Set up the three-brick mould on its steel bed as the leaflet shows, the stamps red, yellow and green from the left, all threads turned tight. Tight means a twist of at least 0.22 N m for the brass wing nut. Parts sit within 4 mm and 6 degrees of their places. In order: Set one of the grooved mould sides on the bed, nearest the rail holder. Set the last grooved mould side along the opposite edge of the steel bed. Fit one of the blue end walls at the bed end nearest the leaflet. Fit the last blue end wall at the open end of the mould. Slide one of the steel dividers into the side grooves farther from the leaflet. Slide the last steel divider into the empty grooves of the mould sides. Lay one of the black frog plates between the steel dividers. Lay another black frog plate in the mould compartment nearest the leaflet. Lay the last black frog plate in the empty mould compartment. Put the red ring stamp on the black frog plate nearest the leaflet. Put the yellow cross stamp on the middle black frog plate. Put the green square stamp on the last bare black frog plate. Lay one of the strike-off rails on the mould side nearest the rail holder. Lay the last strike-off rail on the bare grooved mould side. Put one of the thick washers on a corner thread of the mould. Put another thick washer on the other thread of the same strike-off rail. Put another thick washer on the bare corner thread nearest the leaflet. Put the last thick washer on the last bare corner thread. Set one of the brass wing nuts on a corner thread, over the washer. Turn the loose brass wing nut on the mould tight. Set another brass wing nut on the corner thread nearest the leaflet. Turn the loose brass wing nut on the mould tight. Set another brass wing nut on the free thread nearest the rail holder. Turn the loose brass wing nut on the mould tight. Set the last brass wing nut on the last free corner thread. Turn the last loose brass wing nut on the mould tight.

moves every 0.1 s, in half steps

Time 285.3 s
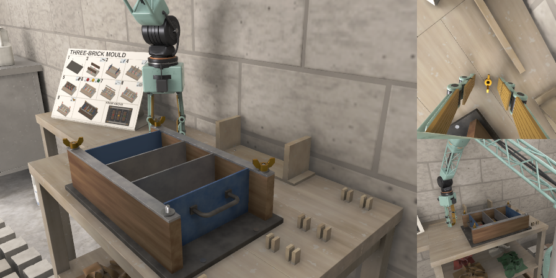C520 R467603528500600500600500497062e427437453

R503502500501496501500
R504504499501492501500
R504504499499490501500
R503504500499490501500
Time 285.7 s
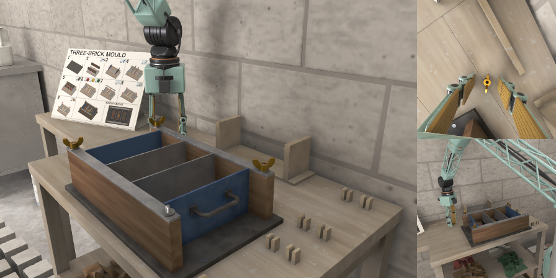C520 R468603528499600500600501502062e428437453

R503502500500494500500
hold
R500500500
R500502500500500500460
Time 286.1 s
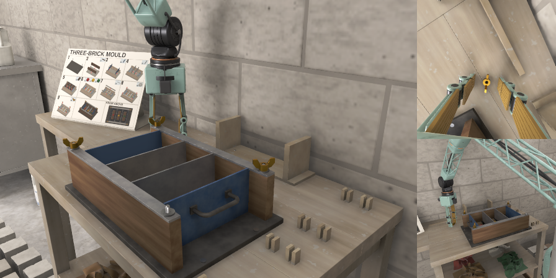C520 R468604528499600500600501504062e428437453

R500500500500500500460
R500500500500500500460
R500500500500500500460
R500500500500500500472
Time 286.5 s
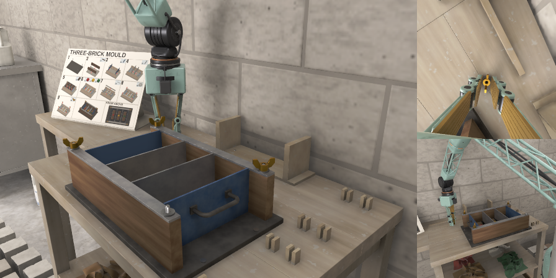C520 R468604528499600500600501504018e428438453

hold
hold
hold
R500498500
R500488500
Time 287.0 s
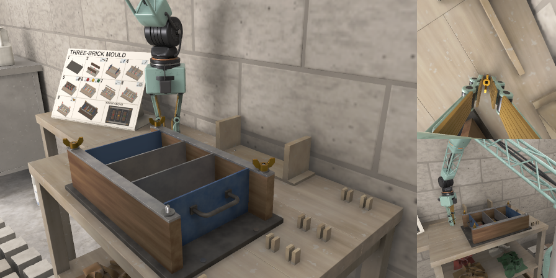C520 R468603528499600500600501504018e428437453

R500472500
R500442500
R500416500
R500396500
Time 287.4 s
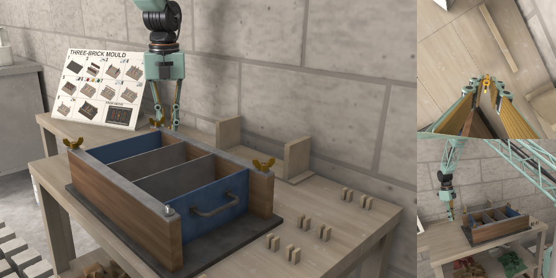C520 R468590528500600501600500504018e426431449

R500392497
R503392480497504500500
R506400458499508501500
R506422429499512501500
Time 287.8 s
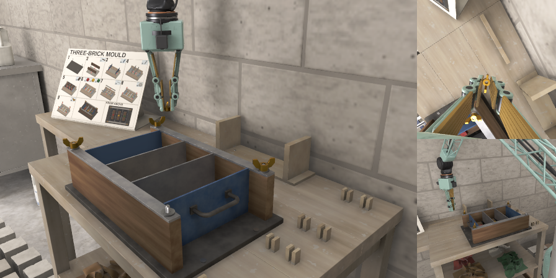C520 R469569523500600501600500500018e422418440

R508448405497514503500
R508470391497512503500
R511484386496510501500
R509496384496510501500
